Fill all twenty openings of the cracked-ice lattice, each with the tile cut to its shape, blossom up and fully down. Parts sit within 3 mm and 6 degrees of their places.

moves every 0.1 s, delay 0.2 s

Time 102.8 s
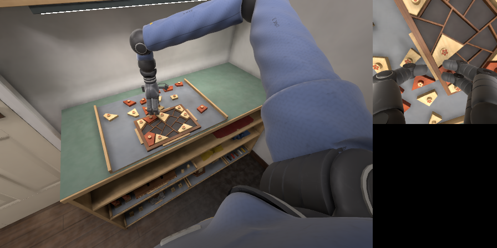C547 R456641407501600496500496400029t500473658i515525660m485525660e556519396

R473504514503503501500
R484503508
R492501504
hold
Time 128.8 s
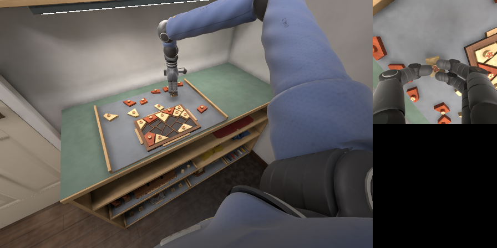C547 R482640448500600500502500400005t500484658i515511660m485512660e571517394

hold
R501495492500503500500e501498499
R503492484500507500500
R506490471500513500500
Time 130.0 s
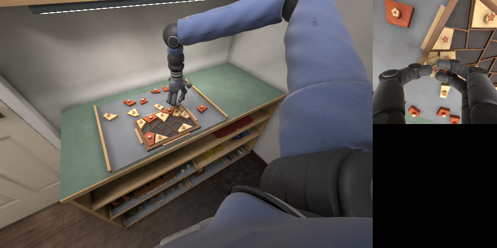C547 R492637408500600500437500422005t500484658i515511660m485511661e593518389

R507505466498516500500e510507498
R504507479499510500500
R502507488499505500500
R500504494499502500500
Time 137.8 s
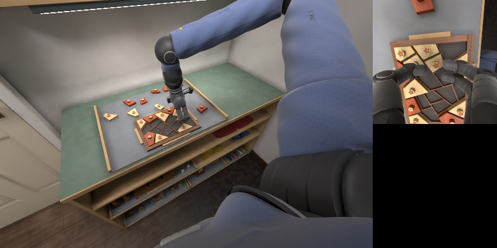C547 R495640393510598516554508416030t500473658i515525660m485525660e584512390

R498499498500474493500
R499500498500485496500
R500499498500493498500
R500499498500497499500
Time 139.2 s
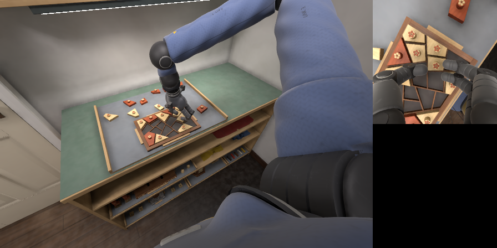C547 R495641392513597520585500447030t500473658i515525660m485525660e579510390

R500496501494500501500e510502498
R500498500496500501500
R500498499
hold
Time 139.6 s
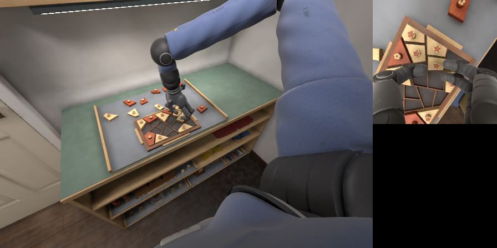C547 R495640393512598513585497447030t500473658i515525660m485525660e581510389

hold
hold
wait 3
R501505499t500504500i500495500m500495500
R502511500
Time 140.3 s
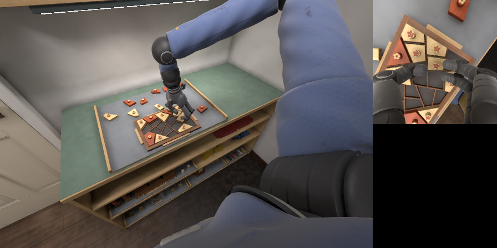C547 R495640393512599512584496447030t500473658i515525660m485525660e582510389

R502511500t500504500i500495500m500495500
R501505500500500500500t500503500i500495500m500495500
R500501499t500503500i500495500m500495500
Rt500503500i500495500m500495500
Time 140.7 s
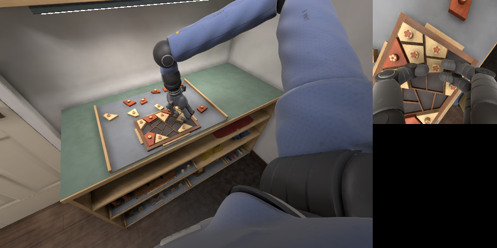C547 R496644393512599512584496447021t500477658i515520660m485521660e582513390

Rt500504500i500495500m500495500
Rt500504500i500495500m500495500
R500499499t500504500i500495500m500495500
Rt500504500i500495500m500495500
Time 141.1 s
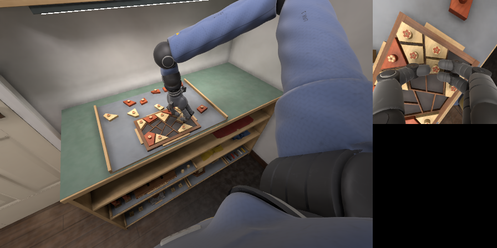C547 R496644393512599512584496447012t500481659i515515660m485515660e582513390

Rt500504500i500495500m500495500
Rt500500499i500500499m500499499
Rt500501498i500500499m500498498
Rt500502498i500499499
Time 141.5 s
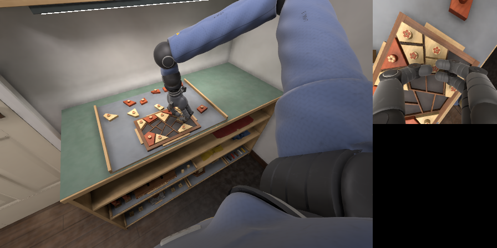C547 R496644393512599512584496447005t500484659i515510660m485511661e582513390

hold
Rt500503499m500497499
R499496498
R499494498i500498499
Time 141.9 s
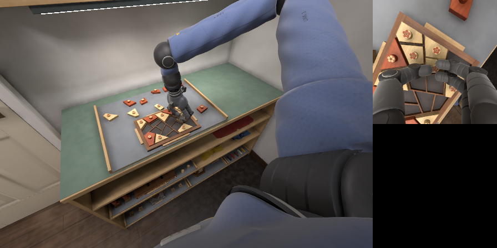C547 R496645393512599512584496447005t500483658i515510660m485511660e582513390

R500490499
R500487499
R500486499
R499487499
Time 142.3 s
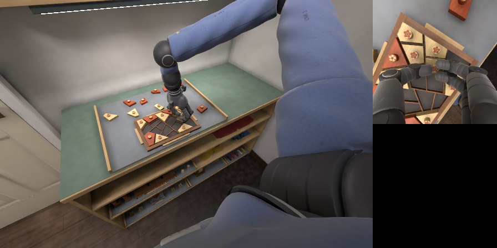C547 R496642393512599512584496447005t500484659i515510660m485511661e583511390

R499490499
R499492499
hold
hold
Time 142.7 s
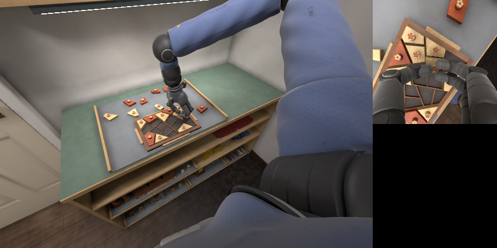C547 R496638394512599512584496447005t500484659i515510660m485511661e584510389

hold
R500497498497500502500e509501498
R500496498495499504500e519506497
R500501498492498507500e528513496
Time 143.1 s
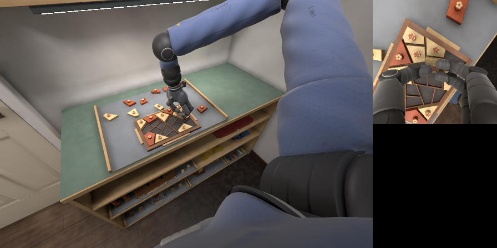C547 R496637393512599512585496447005t500484659i515510660m485511661e585509388

R500509497490498508500
R499509498492499507500
R499506498496500504500m500496498
R499502498
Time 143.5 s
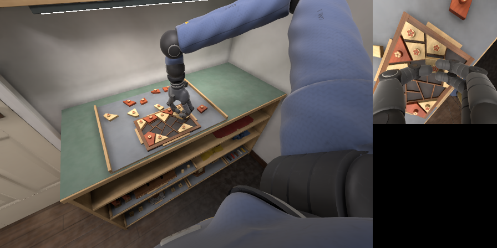C547 R495639393503600500586498449005t500484659i515510660m485511661e594515387

Rm500497498
hold
R500499499
hold
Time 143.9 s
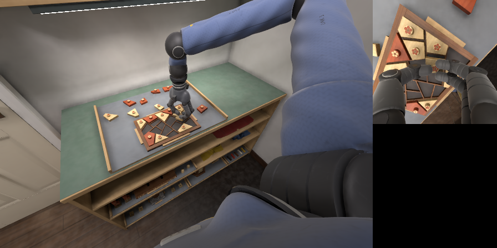C547 R495640392501600498586499449005t500484659i515510660m485511661e596516387

hold
hold
R500504499499499501500
R501508499
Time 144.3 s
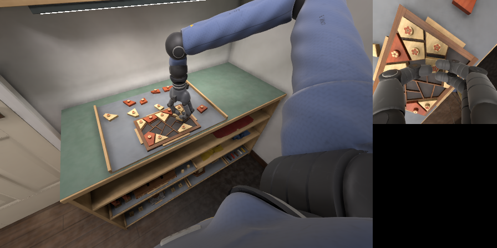C547 R495641393500600498586499449005t500484659i515510660m485511661e595516387

R502510500
R501508499
R500506499
R500503498
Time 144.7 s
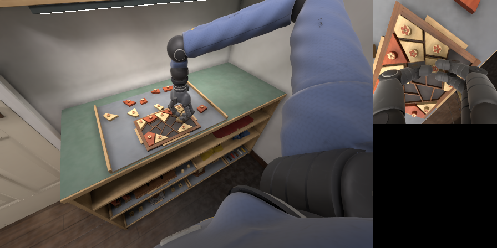C547 R495645393500600497586499450005t500484659i515510660m485511661e596519388

R500501498
hold
R500501499t500504498m500496498
Ri500497499
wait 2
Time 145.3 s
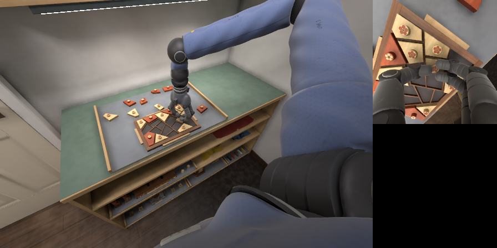C547 R495645393499600497586499450005t500484658i515510660m485511660e596519388

Rt500503499i500499500m500497499
R500500498t500498500i500506500m500504499
Rt500492501i500513501m500511500
Rt500490502i500514501m500513500
Rt500491500i500511500
R500498499
Rt500499499
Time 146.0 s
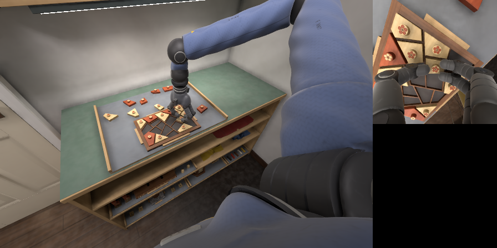C547 R496646393499600497586499450025t500475660i515523660m485523660e596519388

R500496499i500501500
R500489499
R499482498
R498480498501500500500
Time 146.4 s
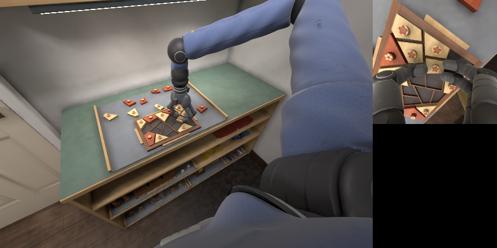C547 R496644393499600497586499449028t500474658i515525660m485525660e597519388

R497483499502500500500e500491497
R498490499
R499496499501500499500
hold
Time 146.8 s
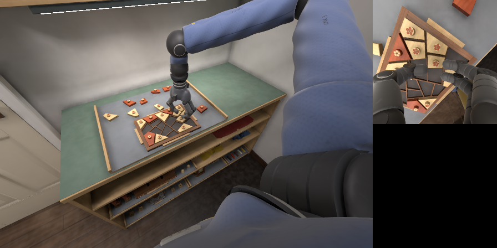C547 R495638393499600499586500449028t500474659i515525660m485525660e597515387

R499498499
R499498499
hold
hold
hold
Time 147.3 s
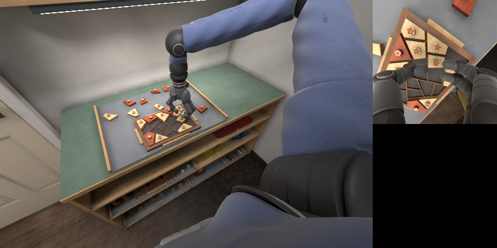C547 R495638393500600499586500449028t500474659i515525660m485525660e596515387

hold
R498502505501499500500
R495505513
R491505526500499500500
R487502537500498500500e485502506
R483500548e479500507
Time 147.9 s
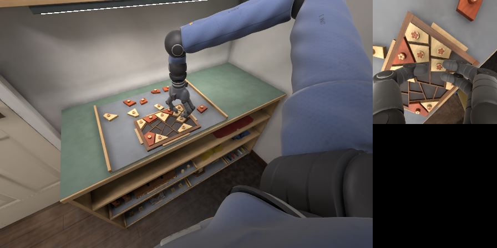C547 R493640399500600499587500451028t500474659i515525660m485525660e593516388

R481498555501497500500e474500508
R481498558501497500500e471501508
R481498558501497500500
R481498559502497500500
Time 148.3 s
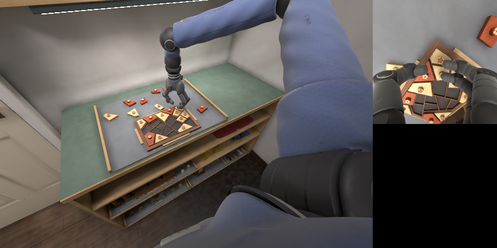C547 R486641421500600499589499454028t500474659i515525660m485525660e582515391

R481497559502497500500
R481497558502498500500e458506508
R480497558502498501500e455506507
R481499557502497501500
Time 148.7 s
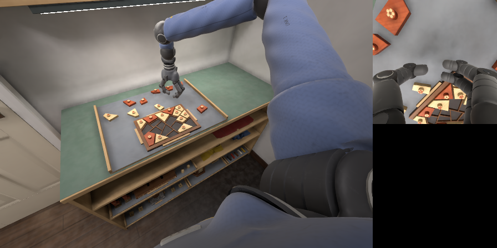C547 R478640446500600499590499457028t500474659i515525660m485525660e566517394

R483501553502497500500
R485503543502498500500
R488505531
R494504518502499500500e481519504
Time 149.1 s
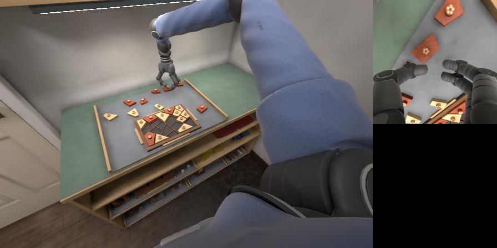C547 R470642468500600499592500461028t500474659i515525660m485525660e548521396

R497501508e491518504
R500499502
R500499500
hold
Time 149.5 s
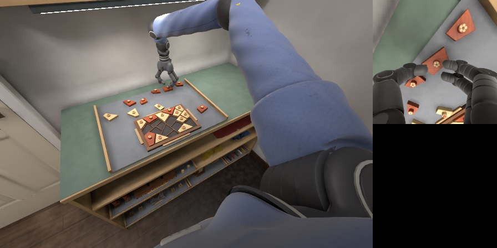C547 R469643473500600500592500462028t500474659i515525660m485525660e543525397

hold
hold
hold
hold
hold
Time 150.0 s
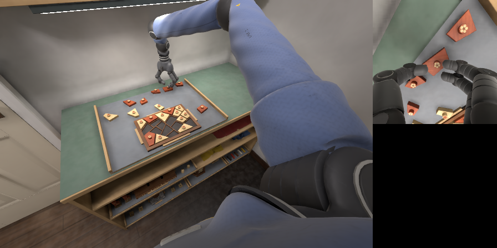C547 R469643474500600500592500462028t500474659i515525660m485525660e543525397

R501504499t500504500i500496500m500496500
R503510500t500505500m500495500
R503512500i500495500m500495500
R501508499t500503500i500495500m500495500
R500504498t500503500i500495500m500495500
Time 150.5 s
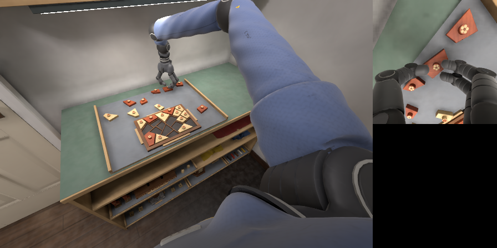C547 R470647474500600500592500462020t500478658i515521660m485521660e544528397

Ri500495500m500495500
Rt500503500i500495500m500495500
Rt500504500i500495500m500495500
Rt500504500i500495500m500495500
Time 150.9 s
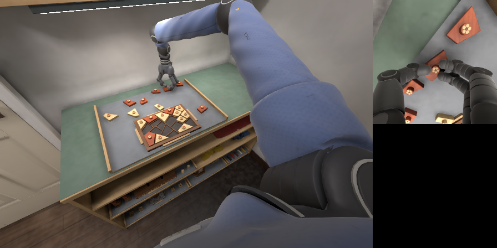C547 R470649474500600500592500462012t500481659i515516660m485515660e544528398

Rt500501500i500495500m500500499
Rt500498499i500495500m500501499
Ri500495500
Rt500502499i500500499m500498499
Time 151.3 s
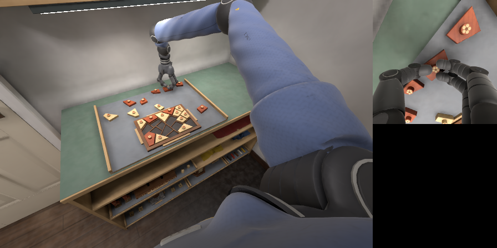C547 R470648474500600500592500462007t500482659i515511660m485514660e544528398

R499497498t500504499i500501499m500497499
R499495498m500497500
R500493498
R500490499
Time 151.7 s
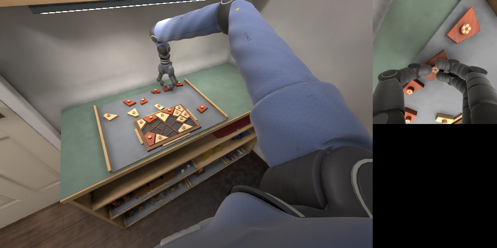C547 R469648474500600500592500462005t500484658i515510659m485513660e544528398

R500486499i500499500m500498499
R500484498
R500485498
R500487498
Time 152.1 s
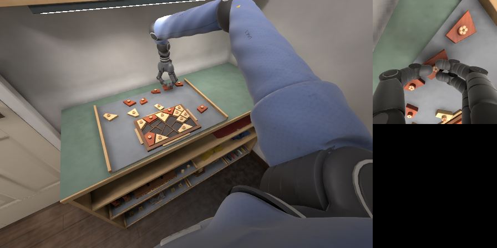C547 R470644474500600500592500462005t500484658i515510660m485513660e544526397

R499490499
hold
hold
hold
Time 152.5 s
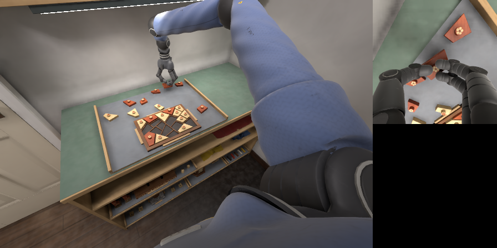C547 R469640474500600500592500462005t500484658i515510660m485513660e544524397

R501497492500505500500
R502496484500512500500
R505496471500523500500
R506498459500532500500
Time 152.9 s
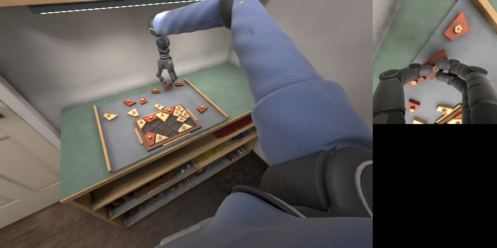C547 R470640471500600500589500455005t500484658i515510660m485513660e547524397

R507499453500537501500t500502500m500497499
R506499451499538501500
R506498452499538501500t500502499i500498499
R506496452499538500500
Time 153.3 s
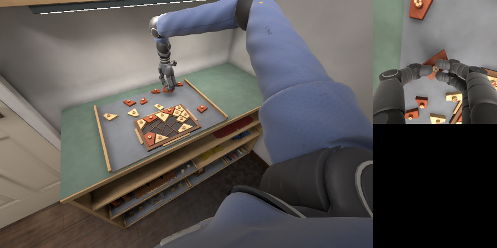C547 R473639454499600501556501417004t500484658i515510660m485512661e563526397

R506494452498538501500
R506494451498539501500t500502499
R506496452498539500500
R506497452498538500500e517507498
